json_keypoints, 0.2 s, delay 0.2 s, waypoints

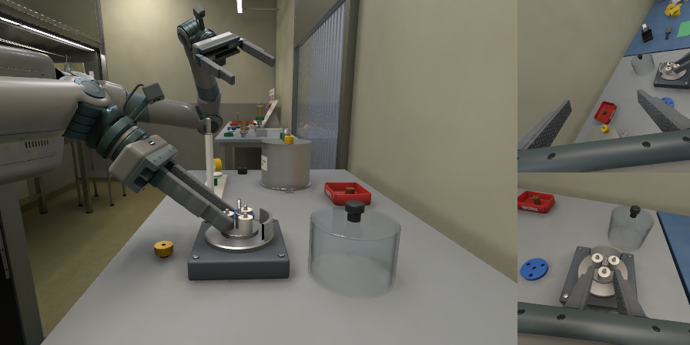R 657 -98 915, 74 23 -64, 30 -95 0, 36. L 600 262 1172, 81 -38 -44, -56 -74 -37, 128. Base. Camera 822 -513 1088, -25 94 -22, 97 25 0
{"right": {"points": [568.9, -126.1, 991.8, 648.9, -71.5, 915.5, 665.7, -125.4, 915.4]}, "left": {"points": [502.9, 307.8, 1225.6, 558.8, 206.8, 1144.8, 641.2, 316.8, 1199.7]}, "base": [0.0, 0.0, 0.000]}

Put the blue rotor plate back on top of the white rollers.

{"right": {"points": [567.5, -126.8, 992.2, 648.3, -71.8, 917.1, 665.1, -125.6, 916.8]}, "left": {"points": [503.2, 307.3, 1225.5, 559.2, 206.3, 1144.7, 641.5, 316.3, 1199.8]}, "base": [-0.1, 0.1, 0.000]}
